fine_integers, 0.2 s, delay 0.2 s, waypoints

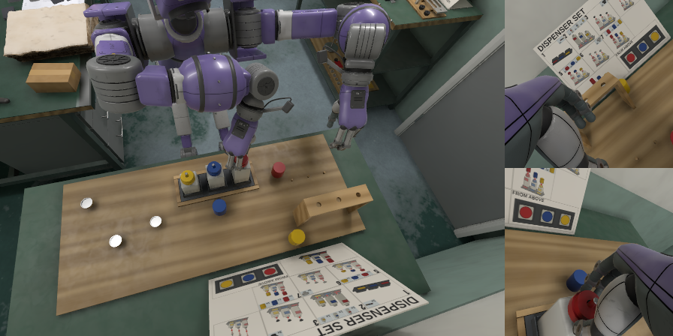R 468 78 160, 0 0 -100, 73 -68 0, 33, tips 14 23 124, 24 71 125, 5 71 125, -10 43 56. L 491 322 240, 0 0 -100, -98 19 0, 50, tips 15 -14 124, 24 -79 125, 6 -79 125, -10 -40 66. Base. Camera 767 -14 766, -39 17 -90, 26 96 7
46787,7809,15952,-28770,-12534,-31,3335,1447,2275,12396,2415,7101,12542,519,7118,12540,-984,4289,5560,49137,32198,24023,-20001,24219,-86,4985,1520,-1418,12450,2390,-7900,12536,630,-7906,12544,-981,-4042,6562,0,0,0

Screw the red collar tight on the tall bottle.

46674,7783,15859,-29606,-10653,18,1904,1819,4956,11541,2194,5652,12119,528,5776,12093,-982,4294,5550,49154,32211,23991,-20005,24228,-87,4998,1588,-1405,12449,2392,-7898,12536,632,-7910,12540,-979,-4042,6572,0,44,1
